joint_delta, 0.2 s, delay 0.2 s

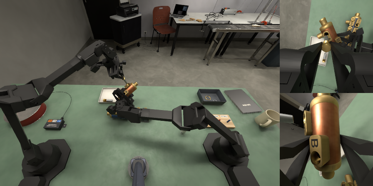R joints 75 52 50 -70 76 -30, 395 63 136, 93 -7 -37, -34 -58 -74, 54. L joints 47 22 56 5 84 141, 407 79 260, 16 -28 -94, -99 -9 -14, 17. Camera -82 -3 666, 66 -3 -75, -4 -100 0

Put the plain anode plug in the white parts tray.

R496500500508500502490 L494499499504504478490
